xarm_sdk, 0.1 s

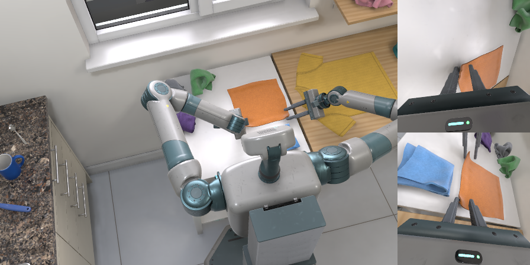R 523 -267 807, 30 67 -68, 92 0 40, 33. L 529 -45 806, 49 -24 -84, 87 0 50, 33. Base. Camera -530 254 2536, 52 -5 -85, -22 -97 -8
right.set_servo_cartesian([523.0, -267.4, 807.2, 149.4, -37.7, 109.7])
right.set_gripper_position(216)
left.set_servo_cartesian([529.3, -44.6, 806.2, 149.2, 12.2, 82.8])
left.set_gripper_position(216)
base.move(0.0, 0.0, 0.0)

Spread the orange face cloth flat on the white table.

right.set_servo_cartesian([521.9, -267.3, 808.7, 149.3, -37.6, 109.8])
left.set_servo_cartesian([528.2, -44.4, 806.3, 149.4, 12.1, 82.9])
left.set_gripper_position(220)
base.move(0.2, 0.0, 0.0)
